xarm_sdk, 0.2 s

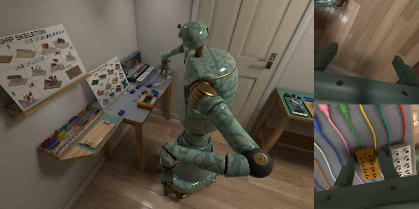R 301 -712 21, 1 0 -100, -93 37 -1, 46. L 215 469 84, 0 0 -100, 0 100 0, 110. Base. Camera 227 824 792, 8 -79 -61, -100 -10 0
right.set_servo_cartesian([301.1, -711.6, 20.8, -179.6, -0.1, -111.5])
right.set_gripper_position(352)
left.set_servo_cartesian([215.4, 469.4, 83.7, -179.7, -0.1, 179.9])
left.set_gripper_position(850)
base.move(0.0, 0.0, 0.0)

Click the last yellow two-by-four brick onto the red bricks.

right.set_servo_cartesian([301.2, -711.7, 20.7, -179.6, -0.1, -111.5])
right.set_gripper_position(0)
left.set_servo_cartesian([215.5, 469.5, 83.5, -179.7, -0.1, 179.9])
base.move(0.1, -0.1, 0.0)
